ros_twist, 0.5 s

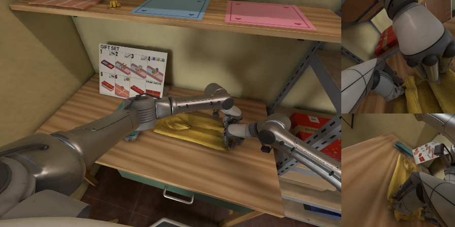R 562 -139 24, 1 2 -100, 21 98 2, 0, tips 16 38 134, 26 52 135, 3 52 134, -11 51 131. L 674 -139 23, 0 -2 -100, -17 98 -2, 0, tips 17 -39 135, 27 -54 136, 5 -56 136, -11 -51 132. Base. Head 16 49. Camera 131 19 671, 63 18 -75, 28 -96 0

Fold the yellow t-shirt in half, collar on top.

right_twist: {linear: {x: 0.000, y: 0.032, z: 0.077}, angular: {x: -0.09, y: 0.01, z: 0.00}}
right_gripper: {position: 0.000}
right_thumb: {thumb_x: 0.000, thumb_y: 0.000, thumb_z: 0.000}
right_index: {index_x: 0.000, index_y: 0.000, index_z: 0.000}
right_middle: {middle_x: 0.000, middle_y: 0.000, middle_z: 0.000}
right_ring: {ring_x: 0.000, ring_y: 0.000, ring_z: 0.000}
left_twist: {linear: {x: 0.000, y: 0.033, z: 0.077}, angular: {x: -0.07, y: 0.00, z: 0.00}}
left_gripper: {position: 0.000}
left_thumb: {thumb_x: 0.000, thumb_y: 0.000, thumb_z: 0.000}
left_index: {index_x: 0.000, index_y: 0.000, index_z: 0.000}
left_middle: {middle_x: 0.000, middle_y: 0.000, middle_z: 0.000}
left_ring: {ring_x: 0.000, ring_y: 0.000, ring_z: 0.000}
cmd_vel: {linear: {x: 0.000, y: 0.000}, angular: {z: 0.000}}
head: {pan: 0.00, tilt: 0.00}
